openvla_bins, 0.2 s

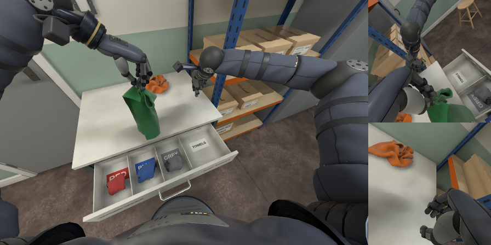R 57 -149 588, 0 62 79, -10 -78 62, 24, tips 15 27 124, 21 66 125, 4 67 125, -13 67 121, -28 68 110. L -137 -115 379, 0 62 79, -93 29 -23, 0, tips 11 -42 124, 21 -54 126, 4 -57 125, -12 -49 122, -27 -50 109. Base. Head -5 52. Camera 1352, 0 -62 -79

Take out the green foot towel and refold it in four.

128 128 128 128 128 128 64 128 128 128 128 128 128 128 128 128 128 128 128 128 128 128 119 121 129 128 129 129 0 128 128 128 128 128 128 128 128 128 128 128 128 128 128 128 128 128 128 128 128
